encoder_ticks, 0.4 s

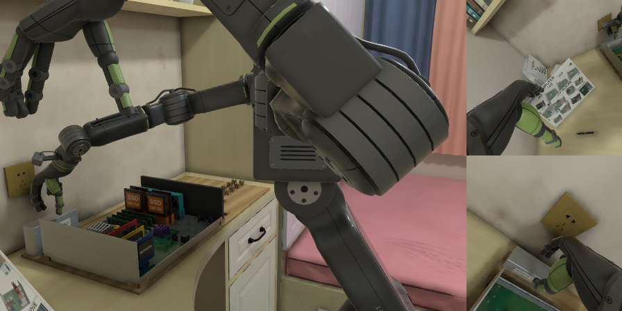R joints 75 14 -91 54 45 -63 73, 676 -119 117, 0 1 -100, 95 -32 0, 52, tips 15 13 124, 23 80 126, 6 80 125, -10 40 66, -22 39 60. L joints 89 104 -41 120 104 -96 21, 284 429 473, 0 -2 -100, -100 0 0, 96, tips 15 12 123, 21 -106 124, 4 -106 125, -13 -107 122, -28 -104 102. Torso joints 458. Base. Camera 56 870 531, 11 -96 -25, -99 -11 -1
2903,2208,1017,2668,2558,1337,2878,52,15,13,124,23,80,126,6,80,125,-10,40,66,-22,39,60,3065,3229,1585,3415,3232,956,2293,96,15,12,123,21,-106,124,4,-106,125,-13,-107,122,-28,-104,102,458,0,0,2048

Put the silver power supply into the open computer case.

2888,2198,1012,2650,2541,1348,2890,52,15,13,124,23,80,126,6,80,126,-10,41,66,-22,39,60,3064,3229,1585,3415,3232,956,2293,96,15,12,123,21,-106,124,4,-106,125,-13,-107,122,-28,-104,102,458,0,0,2048
